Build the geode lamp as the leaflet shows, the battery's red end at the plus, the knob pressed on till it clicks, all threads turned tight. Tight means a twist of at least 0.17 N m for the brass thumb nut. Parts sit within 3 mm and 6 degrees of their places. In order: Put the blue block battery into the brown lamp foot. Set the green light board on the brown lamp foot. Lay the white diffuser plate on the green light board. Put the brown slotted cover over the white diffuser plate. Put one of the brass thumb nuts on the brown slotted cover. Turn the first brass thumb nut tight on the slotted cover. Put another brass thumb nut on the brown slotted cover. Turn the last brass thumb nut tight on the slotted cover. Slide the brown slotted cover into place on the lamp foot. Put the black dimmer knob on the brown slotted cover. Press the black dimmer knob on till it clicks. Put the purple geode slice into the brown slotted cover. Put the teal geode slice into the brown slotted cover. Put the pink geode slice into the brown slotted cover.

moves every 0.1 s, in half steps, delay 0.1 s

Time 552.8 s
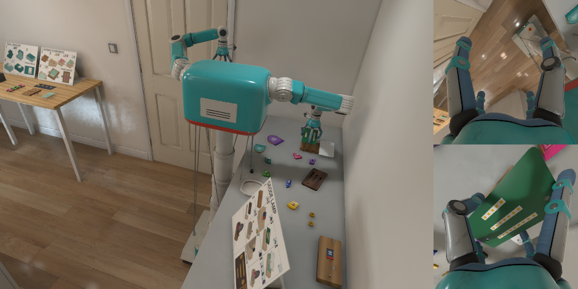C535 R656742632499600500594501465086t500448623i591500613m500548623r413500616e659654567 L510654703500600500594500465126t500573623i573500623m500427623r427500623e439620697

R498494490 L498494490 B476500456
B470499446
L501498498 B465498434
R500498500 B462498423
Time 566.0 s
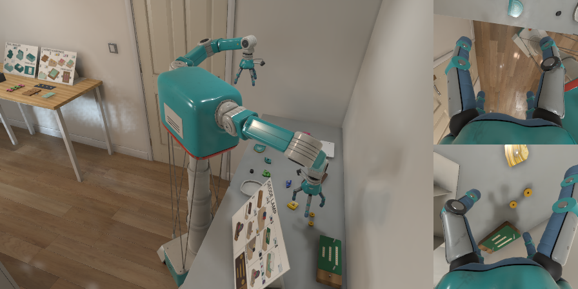C535 R606729474502600500595498468104t500441623i596500608m500559623r407500611e570627432 L544654643500600500554500416126t500573623i573500623m500427623r427500623e485620681

hold
hold
B501500503
B505500510
B511500522
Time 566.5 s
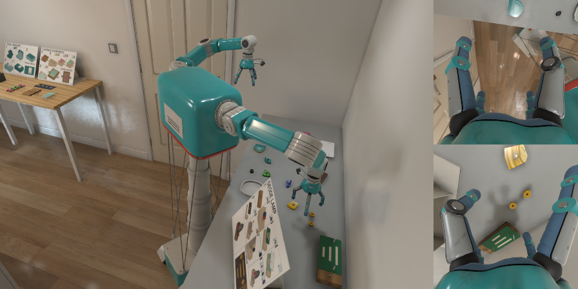C535 R606729475502600500595498468104t500441623i596500608m500559623r407500611e570627432 L544654643500600500554500416126t500573623i573500623m500427623r427500623e485620682

R503498504 B516501535
R503498506 L501500504 B521501546
B526502555
L500498502 B530504562
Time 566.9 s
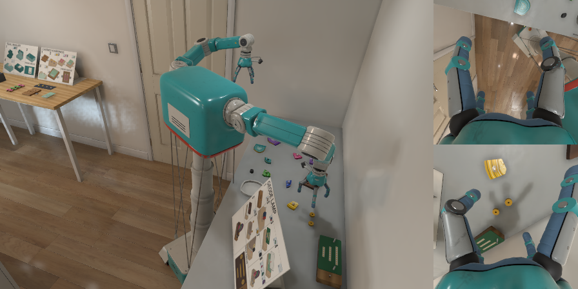C535 R618729490502600501597498476104t500441623i596500608m500559623r407500611e586628445 L540654652500600500561500421126t500573623i573500623m500427623r427500623e479620685

B533505566
R500498504 B536507566
L498498502 B538509564
B539510560
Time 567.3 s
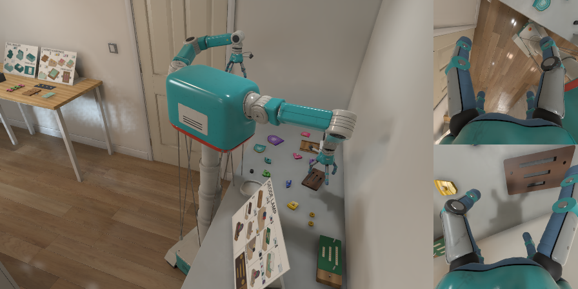C535 R640729531501600501600499499104t500441623i596500608m500559623r407500611e620628479 L528654671500600500578500437126t500573623i573500623m500427623r427500623e460620689

B538512556
B536513554
B533515550
B531517544
